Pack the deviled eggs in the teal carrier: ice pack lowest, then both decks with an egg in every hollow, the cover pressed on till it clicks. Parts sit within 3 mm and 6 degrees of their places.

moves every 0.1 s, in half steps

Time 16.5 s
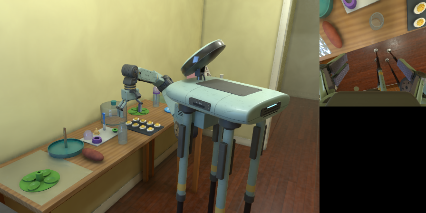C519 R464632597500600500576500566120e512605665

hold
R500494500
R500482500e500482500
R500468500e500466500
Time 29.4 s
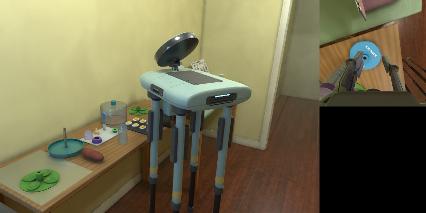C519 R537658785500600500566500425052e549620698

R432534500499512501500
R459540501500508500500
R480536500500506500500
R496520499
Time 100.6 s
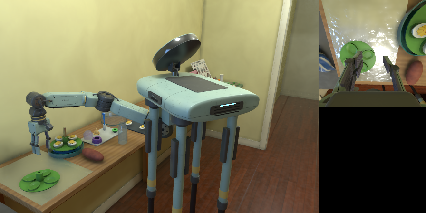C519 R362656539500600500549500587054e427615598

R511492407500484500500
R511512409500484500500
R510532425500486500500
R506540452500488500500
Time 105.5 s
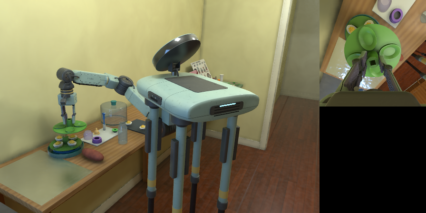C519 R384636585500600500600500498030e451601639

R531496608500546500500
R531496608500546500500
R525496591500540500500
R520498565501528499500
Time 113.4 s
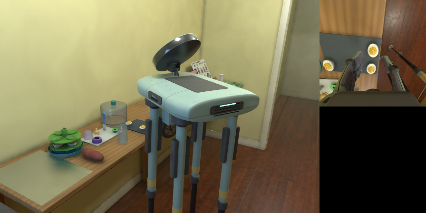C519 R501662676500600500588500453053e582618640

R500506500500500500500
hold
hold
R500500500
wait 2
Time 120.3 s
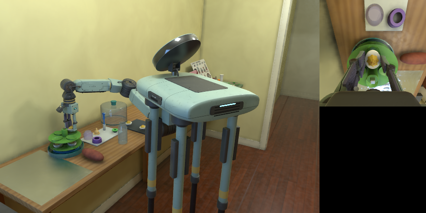C519 R378657604500600500586500449040e455609649

R500512500500500500509
hold
hold
R500500500
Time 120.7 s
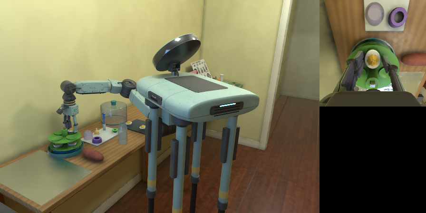C519 R378659604500600500586500449049e455609649

hold
hold
R500476500
R501450501500500500497
R511426506
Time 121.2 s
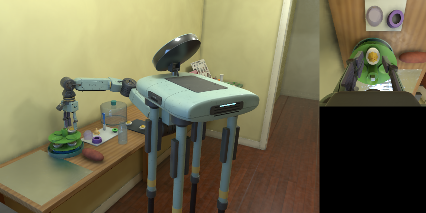C519 R378654604500600500586500448049e455607648

R524418513500498500500
R541416527
R561424538500498500500
R576438548501496499500
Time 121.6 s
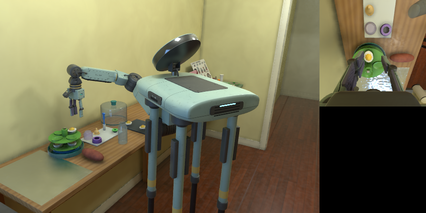C519 R388635611499600500586501450046e463600650

R585456554
R590472557499498499500
R595482561499498499500
R596492559500496497500
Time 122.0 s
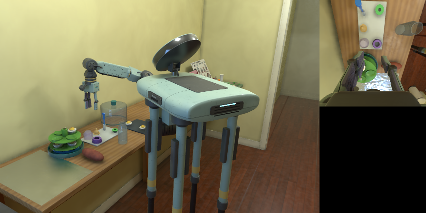C519 R407629623499600500587501451046e481598659

R598496561
R598500561500496497500
R595506561
R595512561499498499500
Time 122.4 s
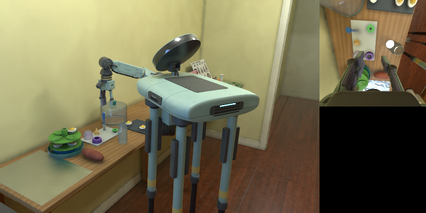C519 R427629635499600500589501453046e502601667

R593514559499498499500
R593518559501496499500e605522509
R593522559501496499500e613514497
R592524558e616510486
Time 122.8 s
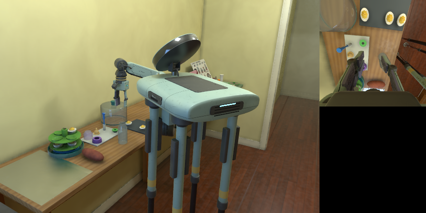C519 R447633648499600501590501456046e524607670

R593530559499498499500e615516479
R588536557499496499500e608516472
R585544554e603514465
R582556551501498499500e600510456
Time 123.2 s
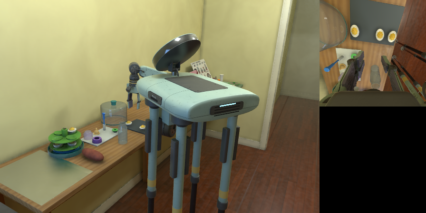C519 R466642660499600500590500457046e548611664

R574566545501498499500e585524463
R557576537501496499500e565538475
R537580525e548522475
R523568514500498500500e533508479
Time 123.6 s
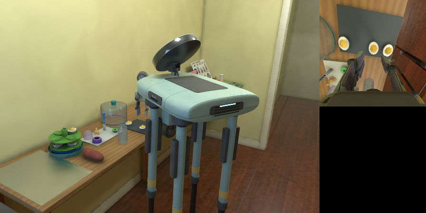C519 R477658667500600500591500459046e563616657

R510546504e517508492
R501524501
hold
R500500500
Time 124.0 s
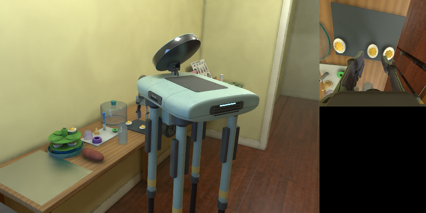C519 R477662667500600500591500459046e566618656

hold
hold
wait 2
R500516500
R500534500
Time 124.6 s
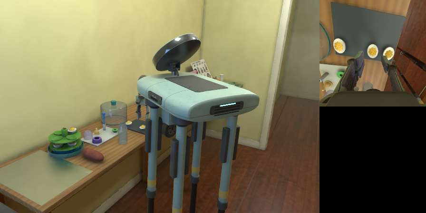C519 R477663667500600500591500459046e566618656

R500550500
R500554500
R499550499
R499538499
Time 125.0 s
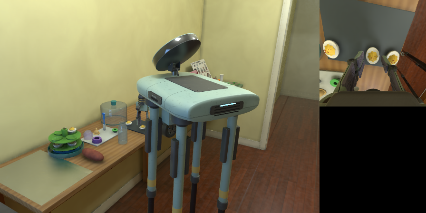C519 R477674667500600500591500459046e567623658

R500530500
R500524500
R500514500
hold
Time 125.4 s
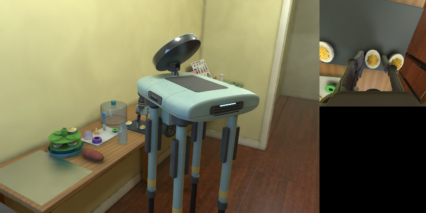C519 R477679667500600500591500459046e567625658

hold
R500500500500500500493
hold
hold
hold
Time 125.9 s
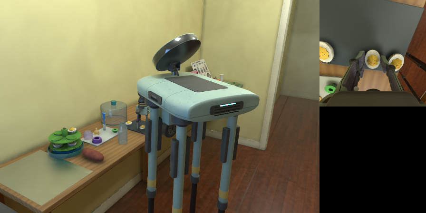C519 R477679667500600500591500459040e567625658

R500496500
R500476500
R499452499
R492426494
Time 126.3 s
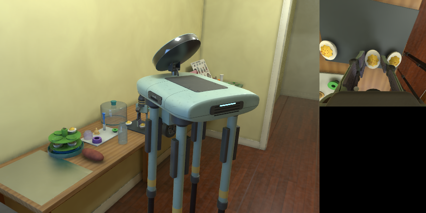C519 R477676667500600500591500459040e567623658

R483406489500502500500
R467404476
R452414463499504499500
R435424452
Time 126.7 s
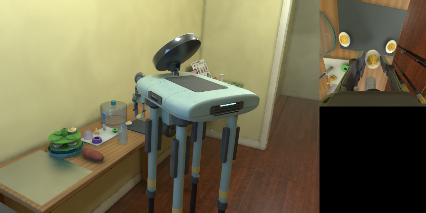C519 R472657663499600500591501458040e559612659

R427434446e425434510
R422448442500502500500e417454518
R418454438e405474527
R415464438500502500500e397488532
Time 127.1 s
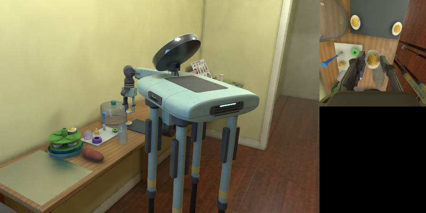C519 R457644651500600500590500457040e541602663

R414468436499502501500e393488525
R417472436499504501500e391492518
R414474433e385492510
R414476436500502500500e383498504
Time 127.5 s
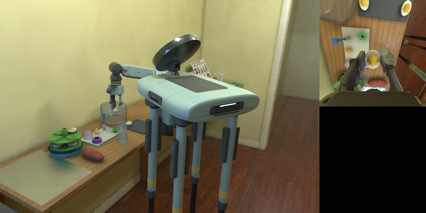C519 R436637636500600500589500455040e517599667

R414478436e383498496
R412478435501502501500e387492483
R412478435e387498477
R411480433499502501500e390498469
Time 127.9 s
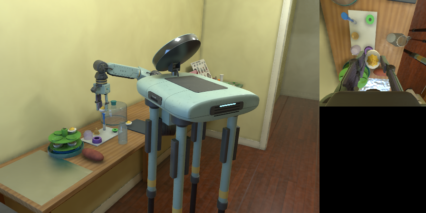C519 R418632622501600501589500454040e492598664

R412484435499502501500e401488457
R414484436500504503500e402496453
R414484436e400510450
R411490433e401508441
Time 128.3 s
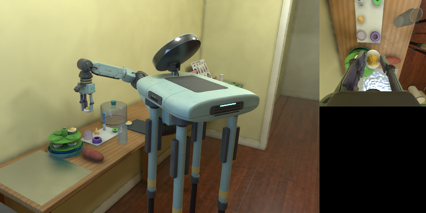C519 R401628610500600500588500452040e470598654

R410494432500502500500
R412500435
R414512436500502503500
R417530439
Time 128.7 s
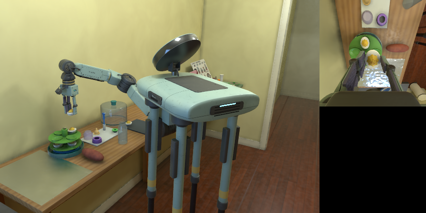C519 R380628594501600500587499450040e452599638

R421546443500502503500
R432562452500504503500
R448570465
R467564479
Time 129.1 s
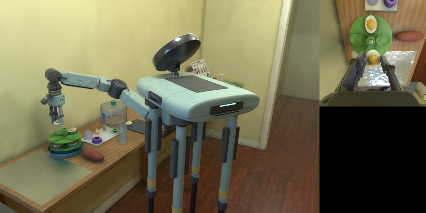C519 R366640583501600500586499449040e440605627

R483548492
R494526500
hold
hold
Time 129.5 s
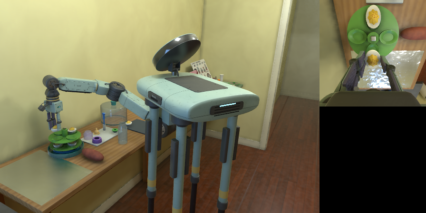C519 R364646582500600500586500449040e439608627

hold
hold
hold
R500520500
R500540500
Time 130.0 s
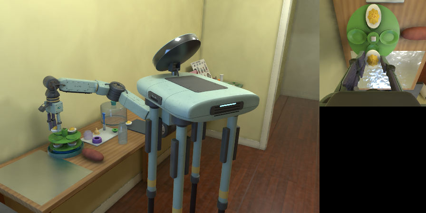C519 R364647582500600500586500449040e439608628

R500550500
R501544499
R501534499
R500526500500500500509
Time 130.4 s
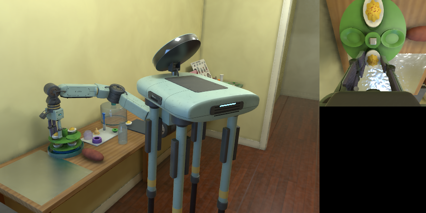C519 R364657582500600500586500449040e439612630

hold
R500504500
R500500500
hold
hold
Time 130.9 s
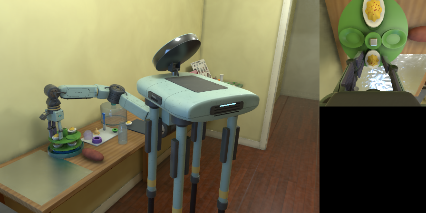C519 R364659582500600500586500449049e439613631

R500474500
R501446501500500500504
R511422506
R524412513500502500500
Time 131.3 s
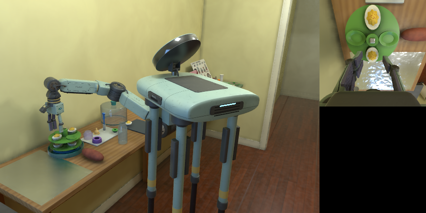C519 R366647583500600500586500449053e440609629

R545414528500504500500
R568424542
R583444552501502499500
R592460555501502499500
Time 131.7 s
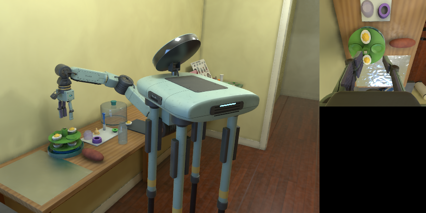C519 R380632592499600500585501447053e450600637

R596472559
R600480561499502499500
R600488561499504499500
R600494561500504497500
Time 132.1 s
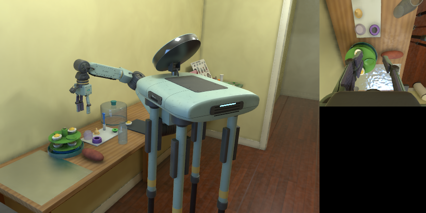C519 R401628604498600500584501445053e468598652

R600496561
R599498559500502497500
R600500561
R600502561500502497500
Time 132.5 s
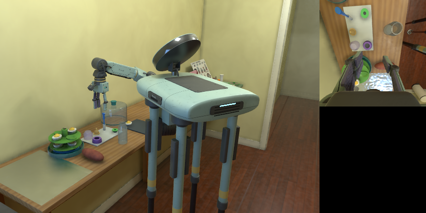C519 R422627617499600501583501444053e488600663

R598506561500504497500
R600510561
R602512562499502499500e615530524
R599514562499502499500e627516509
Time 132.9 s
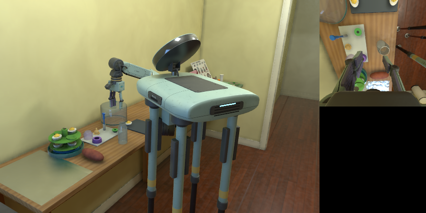C519 R443629630499600500581501442053e511606670

R599518559e637504490
R598520558500502497500e637502476
R598522558500504497500e633510469
R596526559e629514459
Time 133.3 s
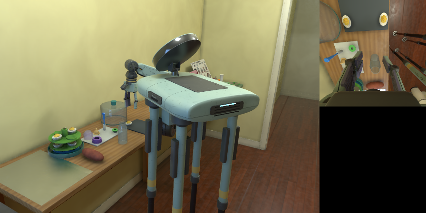C519 R463634642499600500580501440053e540608667

R592534558499502499500e623518451
R590544557500502500500e622510432
R586556552501504499500e610514429
R578568547e595516431
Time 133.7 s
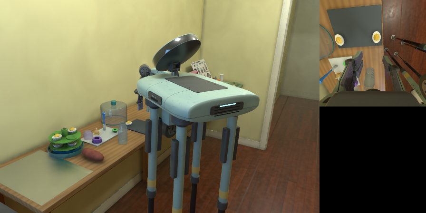C519 R480642652499600500579500439053e565611654

R559580537500502500500e569530451
R541584524500502500500
R524572513
R508550506
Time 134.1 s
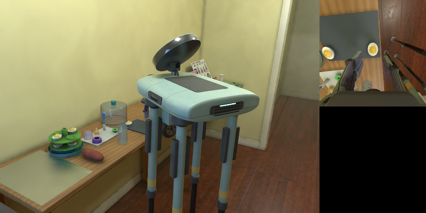C519 R490659658500600500578500438053e577620647

R501526501
hold
hold
hold
hold
